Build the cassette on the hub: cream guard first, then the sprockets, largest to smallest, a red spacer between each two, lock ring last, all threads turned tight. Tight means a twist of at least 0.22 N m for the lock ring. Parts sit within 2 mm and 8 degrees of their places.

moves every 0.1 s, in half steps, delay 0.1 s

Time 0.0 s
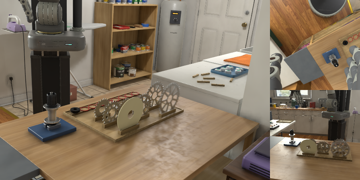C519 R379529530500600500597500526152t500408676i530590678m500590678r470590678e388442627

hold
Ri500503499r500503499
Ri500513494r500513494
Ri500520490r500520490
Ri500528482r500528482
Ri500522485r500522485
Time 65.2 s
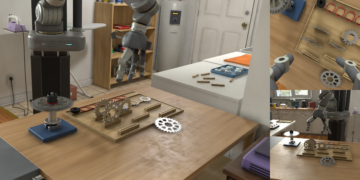C519 R494579525479596483531523592103t500436676i530621660m500562678r470621660e432477588

Ri500505496r500503497 B544500501
B542500501
Rr500503497 B530500500
Ri500501499r500503497
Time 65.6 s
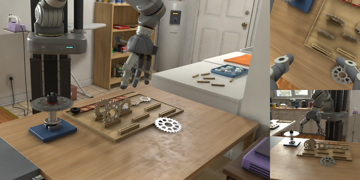C519 R500579506479596483531523592103t500436676i530624657m500562678r470619662e437477572

Rr500503497
Rr500507494
hold
hold
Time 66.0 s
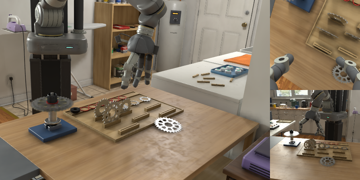C519 R500579506479596483531523592103t500436676i530625657m500562678r470620662e438477569

hold
hold
hold
hold
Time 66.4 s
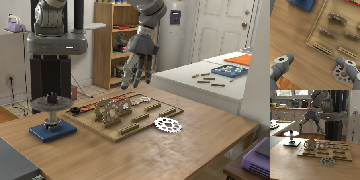C519 R500579505479596483531523592103t500436676i530625657m500562678r470625657e438477569

R508494501503516500500t500508500m500492500
R521490502504534499500t500512500m500488500
R538490503506556498500m500488500
R549486505509576496500t500508500m500488497
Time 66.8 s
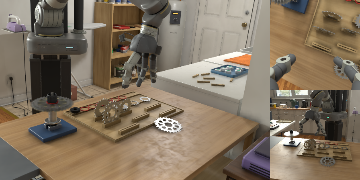C519 R503577506477597489547521586088t500443676i530625657m500554678r470625657e441480568

R558488506510590493500m500488491
R563494507509598491500t500504500m500488487
R563504510506600488500t500509493m500489485
R560514512501598487500t500512487m500496492e521532505
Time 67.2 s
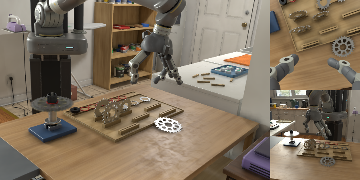C519 R516575508483598510592512536066t500449676i530625657m500538668r470625657e453498565

R551522513496594488500t500512485m500497495e519490523
R546530514492588489500t500509492e518466536
R537536511490584490500t500498501e522458546
R527540508488584494500t500499498e525462551
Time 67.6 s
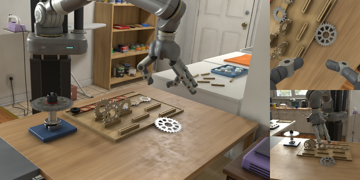C519 R528581511500599513595505468047t500463662i530625657m500534661r470625657e458500569

R525544507488584496500t500500496e523472547
R520550508487584499500t500503494
R515554507488584504500t500501501m500497499r500499500
R511556509490586507500t500499502m500500499r500499500
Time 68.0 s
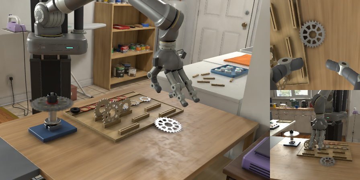C519 R533591513505600503556499417047t500463658i530625657m500534660r470625657e463495579

R510562508492588510500t500500501m500498499
R507566507495592511500t500501498m500501500r500501499
R503566505499598513500t500502498
R501566504504598512500
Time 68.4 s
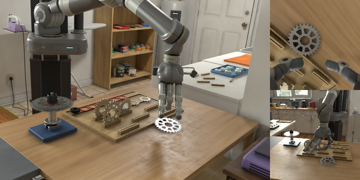C519 R535605514497600498491497400046t500463659i530625657m500532660r470624657e472504585

R498568504507590510500
R497562502507574507500
R497544502503546505500
R497526502501522502500
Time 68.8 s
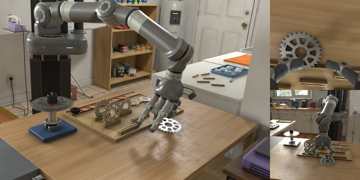C519 R534619515490599506434498424045t500464658i530625657m500533660r470624657e474525580

R500510503502508499500
hold
hold
hold
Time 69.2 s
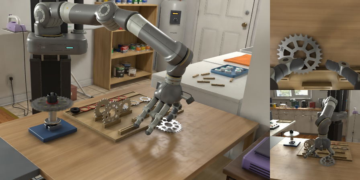C519 R534621516490599508430499429045t500464658i530625657m500533660r470624657e474528578

R500504500
R500508500
R500514500
R500518500502502499500
R498518501
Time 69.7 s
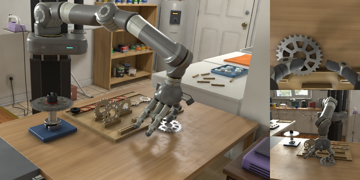C519 R534623516490599508430499428045t500464658i530625657m500533660r470624657e474529578

R498516501502500499500
R498512501
R499508498
hold
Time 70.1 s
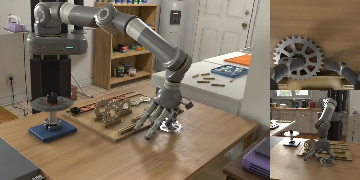C519 R534626516491599509430500429045t500464658i530625657m500533660r470624657e473532577

hold
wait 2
Rt500503499m500496500
Rt500510499m500488500
Rt500510500
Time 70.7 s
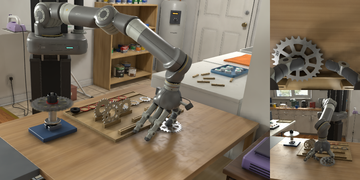C519 R534627516491599509430500429045t500465658i530625657m500532660r470624657e473532577

Rt500505500m500498500
Rt500501499i500498502m500500498r500498502
Rt500501498i500495504m500498497r500496504
Ri500493506r500494505
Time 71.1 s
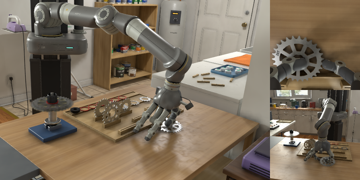C519 R534627516491599509430500429032t500471658i530625657m500526660r470624657e473532577

R500498500t500502499i500494505m500496499r500492506
R500492500i500493506r500492506
R504484502t500503500r500493505
R509472503i500496503r500494504
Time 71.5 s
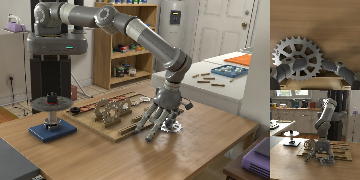C519 R534626516491599509430500429032t500470658i530617663m500526659r470616664e473532577

R510458508499500498500t500504499i500500499r500494504
R507444517
R501440533498498497500
R494446543495498496500
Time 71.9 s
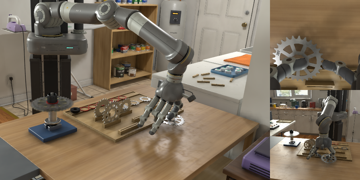C519 R536620517492599509430500429032t500471658i530611668m500526659r470610668e474525580

R488454552496498498500e509406569
R483466566496498498500e507412576
R479476578495498496500
R476494585495496496500
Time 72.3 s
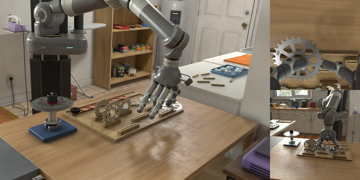C519 R534608529495600505431500428032t500471658i530610669m500526659r470608669e476503595

R475520586497496495500
R480542573497498495500
R487550548496498498500
R493544525
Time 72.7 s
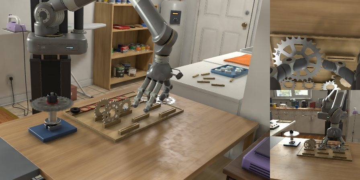C519 R529612547500600501433500426032t500471658i530610669m500526659r470608669e475490609

R496530508500500500500
R498514501
hold
hold
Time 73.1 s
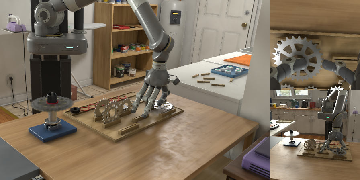C519 R529618550500600500433500426032t500471658i530610669m500526659r470608669e477491611

hold
hold
R499502498
R500508500
R500512500
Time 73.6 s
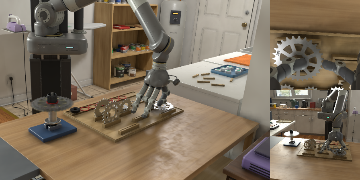C519 R529619550500600500433500426032t500471658i530610669m500526659r470608669e477492610

R500512500
R500510500
R500508500
hold
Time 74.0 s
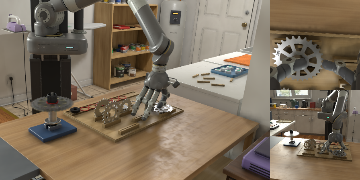C519 R529622550500600500433500426032t500471658i530610669m500526659r470608669e477493610

hold
hold
R500502500t500502499i500503498m500498500
R500504500t500500499i500501500m500499500
R500504500t500498500m500502500
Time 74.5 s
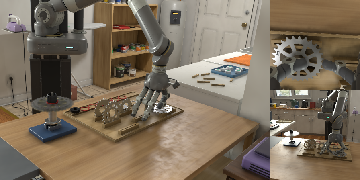C519 R529622550500600500433500426032t500471658i530610669m500526660r470608669e478494610

Rt500497500m500503500
R501502502t500495501i500499501m500505500
R502500503t500492502i500503498m500508502r500505497
R502496503i500509493r500510493
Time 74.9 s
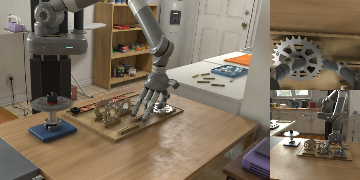C519 R529623550500600500433500426038t500468658i530610669m500530660r470608669e478494610

R501492502i500509493r500512491
R500486500t500498500i500509493r500511492
R500484500i500507494r500507494
R500486500i500505495r500504497
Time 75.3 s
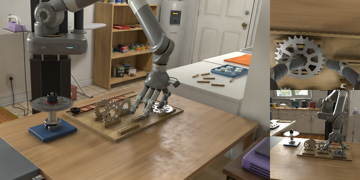C519 R529621550500600500433500426049t500463659i530620661m500535661r470622659e477493610

R498492501r500501499
R499496498i500502498r500504496
R499498498r500503497
hold
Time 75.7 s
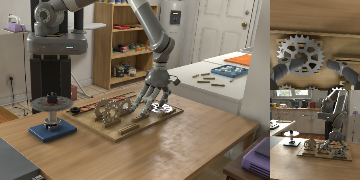C519 R529619550500600500433500426049t500462659i530624657m500535661r470623659e477492611

Rr500504497
R500496500t500498503m500505506
R501488502500498500500t500493512m500512516r500502498
R502476503500492500500t500481516m500514514
R511460512500478500500t500476513m500519509
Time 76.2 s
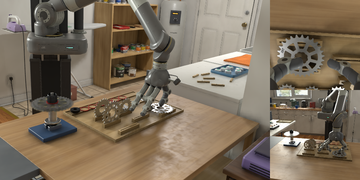C519 R529619550500600500433500426053t500461661i530624657m500538665r470625657e477491611

R519452523498466501500t500472506m500527503
R525472529498462501500t500475502m500526502
R525500529498464501500
R516516516498476501500m500507500
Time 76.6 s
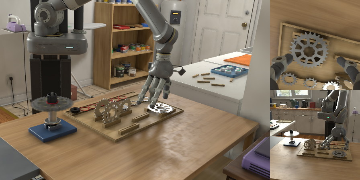C519 R533610555500600499451499413116t500430676i530624657m500569678r470625657e474487613

R505518507500490500500
R500512503t500498500
Rt500498500
hold
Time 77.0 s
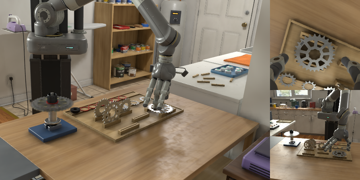C519 R535613557499600498462498408130t500423676i530624657m500576679r470625657e475488613

hold
R499506498
R500512500
R500522500
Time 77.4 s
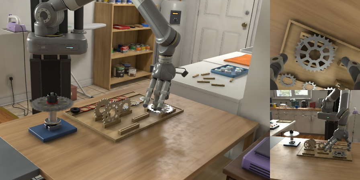C519 R535614557499600499461498408132t500421676i530624657m500576679r470625657e476489613

R500526500
R500526500
R500520500
hold
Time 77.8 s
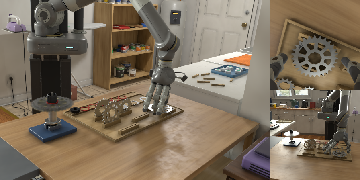C519 R535619557499600499461498408132t500421676i530624657m500576679r470625657e477492612

hold
hold
hold
Rt500505500m500497500
Rt500513500m500489500
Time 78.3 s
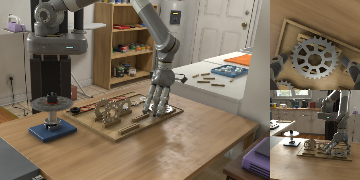C519 R535620557499600499461498408132t500421676i530624657m500576679r470625657e477492612

hold
Rm500490500
Rt500499500m500501500
Rt500496500i500498502m500496500r500498502
Rt500499501i500493506m500492501r500493506
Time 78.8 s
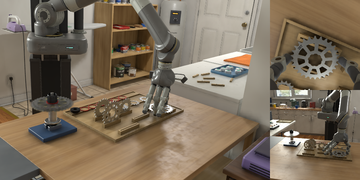C519 R535620557499600499461498408114t500430676i530624657m500568678r470625657e477492612

R500498500i500493506m500492501
R498492501t500506500i500492506m500491500r500493506
R496478498500496500500i500492506r500492506
R488462494500490500500i500492506r500492506
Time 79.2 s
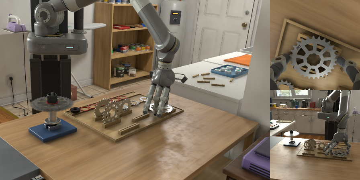C519 R535620557499600499461498408113t500427677i530617663m500564679r470618662e477492612

R470446482500476500500i500492505
R451436471500462500500i500492505r500494504e460442489
R431438460500452500500i500493504r500495503
R419446454500446500500i500493504
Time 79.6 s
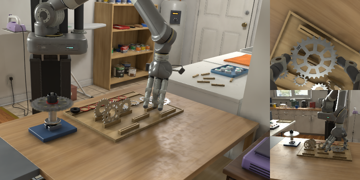C519 R529609553500600498478498402113t500428676i530608670m500565678r470610668e471482610

R412452447501444502500r500496502
R409456446501444502500i500496502r500496502
R407460448501444502500
R407462448500444503500r500496502
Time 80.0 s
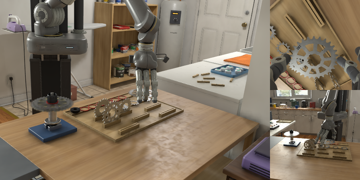C519 R510598542501600498521498402113t500429676i530601673m500565678r470605672e457469603

R406464446498444501500
R406466446500444500500
R406468446501444502500
R408472445501444502500
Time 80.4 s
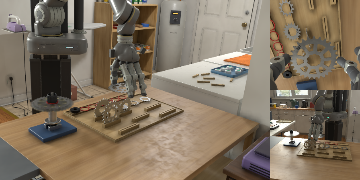C519 R490590531502600498560497420113t500429675i530600674m500565678r470601673e442461595

R408474445501442502500
R405474444501444502500
R403474445500444500500e451490478
R405478444500444500500
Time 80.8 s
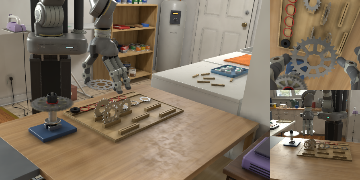C519 R469584518502600499588498453113t500428676i530600674m500565678r470601673e429457589

R405482444500444500500
R404486443500442500500
R405494444500444500500
R410504448498446501500
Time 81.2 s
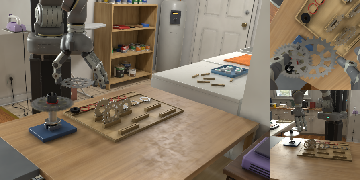C519 R448580506503600500600497495113t500428676i530600674m500565678r470601673e418456583

R427520458500456503500
R449532469500468503500
R475530486500482500500
R492518496500492500500
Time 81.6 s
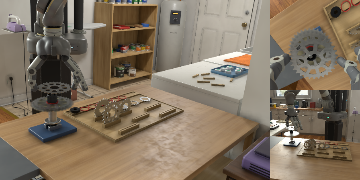C519 R432584497502600501596498529113t500428676i530600674m500565678r470601673e410459575

R497508500
R500502500
hold
hold
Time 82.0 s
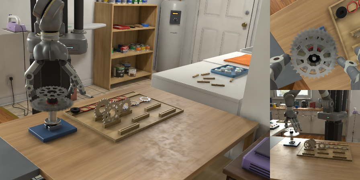C519 R431587496502600501595498532113t500428676i530600674m500565678r470601673e410460573

R501500502496500498500
R500504503
R498504504497500495500
R498504504497502495500
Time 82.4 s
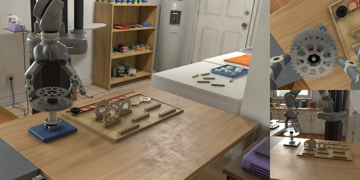C519 R431587497503600499595498532113t500428676i530600674m500565678r470601673e410460574

hold
hold
hold
hold
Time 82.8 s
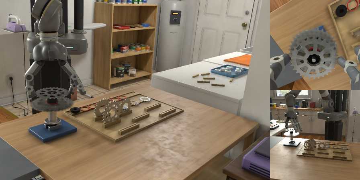C519 R431588497505600498595496531113t500428676i530600674m500565678r470601673e408459575

R500500500500498500500
hold
R500502497
R499502498501500502500
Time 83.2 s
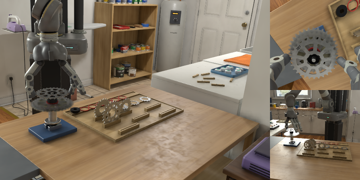C519 R431588497505600498595496532113t500428676i530600674m500565678r470601673e408459575

R500504500
R500504500
R500504500
R500504500
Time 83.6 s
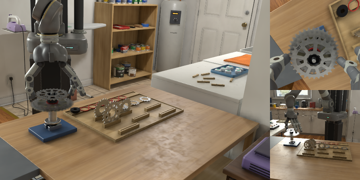C519 R431589497504600498595497532113t500428676i530600674m500565678r470601673e409460574

R500504500
R500504500
hold
R500502500
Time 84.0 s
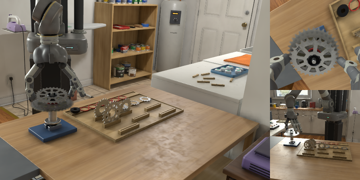C519 R431590497504600498595497532113t500428676i530600674m500565678r470601673e409460573

hold
hold
hold
R500502500
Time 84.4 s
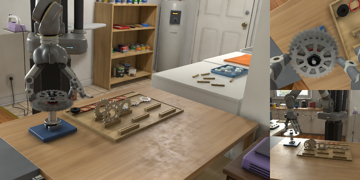C519 R431590497504600498595497532113t500428676i530600674m500565678r470601673e409460573

R500506500
R500510500
R500512500
R500512500
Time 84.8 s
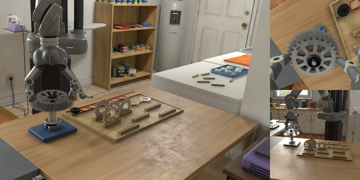C519 R431592497504600498595497532113t500428676i530600674m500565678r470601673e409461573

R500508500
hold
R500500500
hold
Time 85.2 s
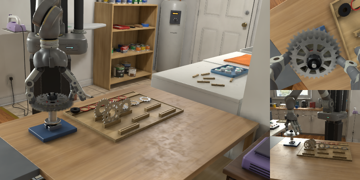C519 R431593497504600498595497532113t500428676i530600674m500565678r470601673e409462572

hold
Rt500503501m500496501
Rt500501500m500500501
Rt500498500m500502500
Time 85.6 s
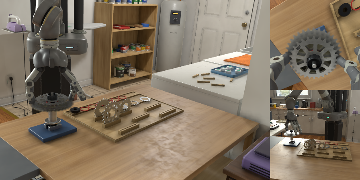C519 R431593497504600498595497532114t500428676i530600674m500565678r470601673e409462572

Rt500497500m500503499
Rt500495501m500504500
Rt500492501i500507496m500510500r500507496
Rt500491500i500515491m500511500r500515491
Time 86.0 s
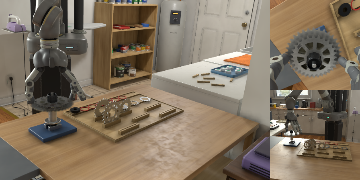C519 R431593497504600498595497532121t500424676i530600674m500569678r470601673e409462572

Rt500494500i500518488r500516489
Rt500498500i500515490r500515489
Rt500502500i500511492m500501500r500510492
R500498500i500507495r500507494
